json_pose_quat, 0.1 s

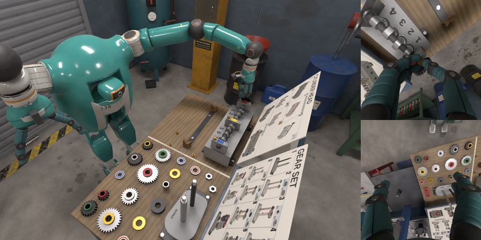R 418 -319 1205, 0 0 -100, 0 100 0, 126, tips 0 -75 146, 12 74 147, -12 74 147. L 558 491 1000, 0 -1 -100, -83 55 0, 1, tips 0 10 145, 12 -8 146, -12 -8 146. Base. Camera 901 -342 1629, -49 53 -70, 73 69 1
{"right": {"position": [0.418, -0.319, 1.205], "rotation": [0.000, 0.000, 1.000, 0.002], "gripper": 0.126, "thumb": [0.000, -0.075, 0.146], "index": [0.012, 0.074, 0.147], "middle": [-0.012, 0.074, 0.147]}, "left": {"position": [0.558, 0.491, 1.000], "rotation": [0.003, 0.472, -0.881, 0.004], "gripper": 0.001, "thumb": [0.000, 0.010, 0.145], "index": [0.012, -0.008, 0.146], "middle": [-0.012, -0.008, 0.146]}, "base": [0.000, 0.000, 0.000]}

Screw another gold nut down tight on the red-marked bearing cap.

{"left": {"position": [0.557, 0.490, 0.996], "rotation": [0.003, 0.536, -0.844, 0.005], "gripper": 0.000, "thumb": [0.000, 0.003, 0.142], "index": [0.012, -0.002, 0.144], "middle": [-0.012, -0.003, 0.144]}}
